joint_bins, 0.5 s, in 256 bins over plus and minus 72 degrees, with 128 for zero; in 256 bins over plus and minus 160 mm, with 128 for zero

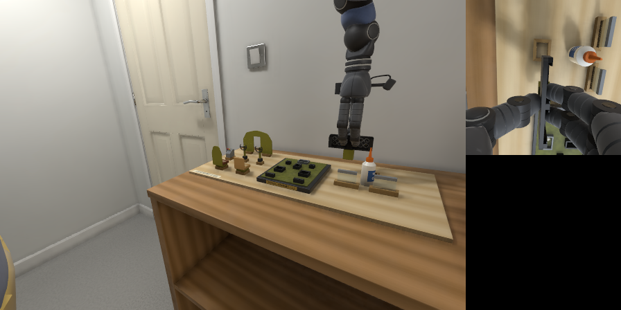R joints 113 36 -123 90 -73 20 -37, 842 -301 116, -4 0 -100, -100 3 4, 1, tips 0 -13 177, 15 10 178, -15 11 178. Torso joints 622. Base. Camera 170 -376 277, 77 56 -30, 57 -82 -7

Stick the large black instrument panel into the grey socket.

125 117 135 131 128 128 144 0 128 128 128 128 128 128 128 128 128 129 128 128 128
